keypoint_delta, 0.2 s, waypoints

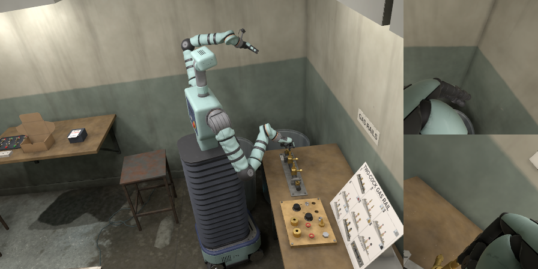R 349 1168 1570, 21 98 1, 96 -21 -20, 0, tips 18 36 68, 15 37 103, 5 37 62. L 244 690 2019, 76 53 -37, -20 -36 -91, 81, tips 13 10 103, 18 -89 104, 3 -89 105. Base. Camera 1287, -8 53 85, 99 16 0

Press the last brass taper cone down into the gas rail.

R499508501501500499501500499t500501500i499501500m500500500 L500500500500501501500500502 B501500500
